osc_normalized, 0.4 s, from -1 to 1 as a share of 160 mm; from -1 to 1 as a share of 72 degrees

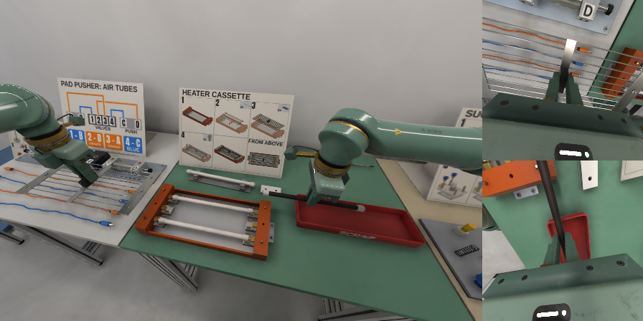R 393 -232 101, 1 1 -100, 95 -32 0, 11. L 536 386 123, 0 0 -100, -33 -94 0, 14. Base. Head -8 43. Camera 171 -11 473, 73 -10 -68, -13 -99 0

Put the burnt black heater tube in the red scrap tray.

[-0.033, -0.330, -0.003, 0.000, 0.000, 0.000, 1.00, 0.000, 0.000, 0.000, 0.000, 0.000, 0.000, 1.00, 0.000, 0.000, 0.000, 0.000, 0.000]
